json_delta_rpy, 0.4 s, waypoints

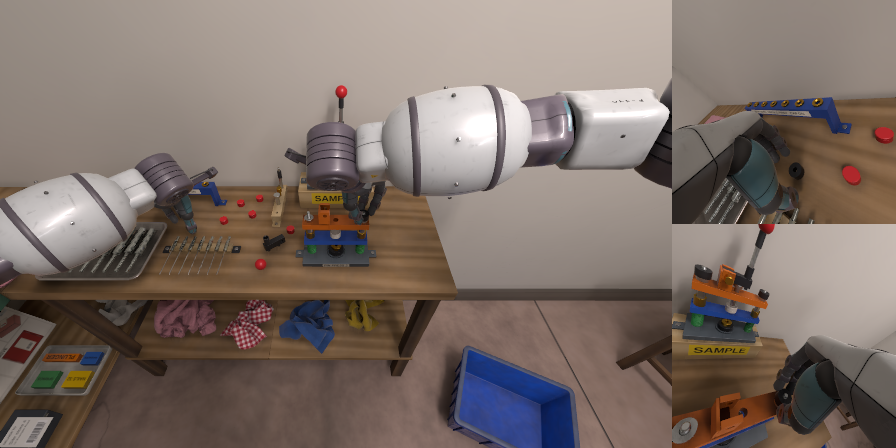R 698 -64 162, 4 -4 -100, 75 -66 5, 18, tips 15 36 152, 35 71 154, 10 77 155. L 779 428 46, 2 2 -100, -65 -76 -3, 52, tips 21 -22 153, 34 -94 155, 9 -94 154. Base. Head 0 46. Camera 214 0 619, 69 0 -72, 0 -100 0

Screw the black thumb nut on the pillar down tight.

{"right": {"position": {"x": -0.8, "y": -0.8, "z": -1.1}, "rotation": {"roll": 0.0, "pitch": 0.1, "yaw": -0.7}, "grip": 0.26, "thumb": {"thumb_x": 3.2, "thumb_y": -7.8, "thumb_z": 0.0}, "index": {"index_x": 0.1, "index_y": 9.8, "index_z": -0.8}, "middle": {"middle_x": 0.1, "middle_y": 7.4, "middle_z": -1.2}}, "left": {"position": {"x": -0.1, "y": -0.3, "z": 0.3}, "thumb": {"thumb_x": 0.1, "thumb_y": 0.3, "thumb_z": 0.0}, "index": {"index_x": 0.0, "index_y": 0.1, "index_z": 0.0}, "middle": {"middle_x": 0.0, "middle_y": -0.1, "middle_z": 0.0}}}
